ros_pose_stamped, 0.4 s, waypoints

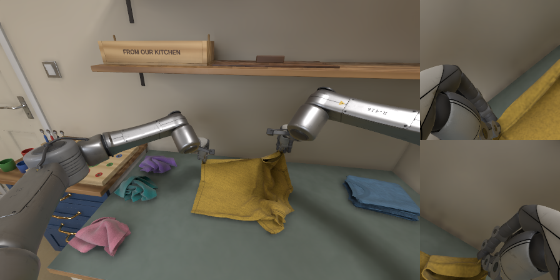R 774 -105 1007, 22 -1 -98, 98 -1 22, 0, tips 20 57 130, 28 65 137, 5 49 130, -11 53 131. L 765 207 914, 21 0 -98, -98 1 -21, 0, tips 18 -48 131, 18 -63 135, 5 -59 134, -11 -56 131. Base. Head 14 29. Camera 145 23 1372, 85 22 -48, 25 -97 0
right_pose: {position: {x: 0.7743, y: -0.1045, z: 1.0070}, orientation: {x: 0.705, y: 0.701, z: 0.074, w: 0.079}}
right_gripper: {position: 0.0000}
right_thumb: {thumb_x: 0.0200, thumb_y: 0.0569, thumb_z: 0.1297}
right_index: {index_x: 0.0279, index_y: 0.0648, index_z: 0.1371}
right_middle: {middle_x: 0.0054, middle_y: 0.0487, middle_z: 0.1305}
right_ring: {ring_x: -0.0109, ring_y: 0.0533, ring_z: 0.1314}
left_pose: {position: {x: 0.7651, y: 0.2073, z: 0.9144}, orientation: {x: -0.701, y: 0.705, z: -0.076, w: 0.075}}
left_gripper: {position: 0.0000}
left_thumb: {thumb_x: 0.0184, thumb_y: -0.0483, thumb_z: 0.1313}
left_index: {index_x: 0.0178, index_y: -0.0627, index_z: 0.1351}
left_middle: {middle_x: 0.0052, middle_y: -0.0585, middle_z: 0.1337}
left_ring: {ring_x: -0.0109, ring_y: -0.0562, ring_z: 0.1313}
base: {forward: 0.0000, left: 0.0000, turn_left: 0.000}
head: {pan: 0.250, tilt: 0.500}

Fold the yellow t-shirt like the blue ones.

right_pose: {position: {x: 0.8141, y: -0.1052, z: 0.9650}, orientation: {x: 0.705, y: 0.702, z: 0.070, w: 0.074}}
right_thumb: {thumb_x: 0.0218, thumb_y: 0.0807, thumb_z: 0.1152}
right_index: {index_x: 0.0209, index_y: 0.0368, index_z: 0.1249}
right_middle: {middle_x: 0.0054, middle_y: 0.0477, middle_z: 0.1299}
right_ring: {ring_x: -0.0109, ring_y: 0.0532, ring_z: 0.1314}
left_pose: {position: {x: 0.8053, y: 0.2066, z: 0.8726}, orientation: {x: -0.701, y: 0.705, z: -0.074, w: 0.073}}
left_thumb: {thumb_x: 0.0213, thumb_y: -0.0768, thumb_z: 0.1154}
left_index: {index_x: 0.0214, index_y: -0.0399, index_z: 0.1250}
left_middle: {middle_x: 0.0055, middle_y: -0.0503, middle_z: 0.1296}
left_ring: {ring_x: -0.0109, ring_y: -0.0565, ring_z: 0.1313}
base: {forward: -0.0001, left: 0.0001, turn_left: 0.000}
head: {pan: 0.247, tilt: 0.502}
